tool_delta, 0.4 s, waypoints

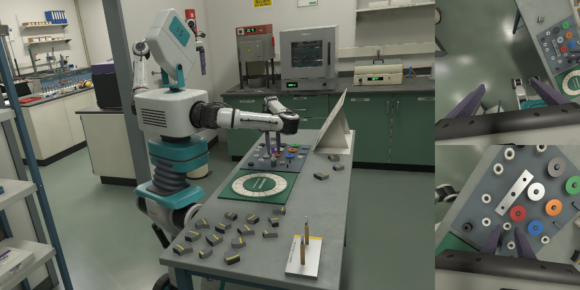R 225 642 1683, 0 100 0, 99 0 14, 38. L -152 242 2000, 0 100 0, 74 0 -67, 128. Base. Camera 1519, -3 32 95, 100 10 0

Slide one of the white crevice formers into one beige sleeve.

R501500526 L500500500 B500500500
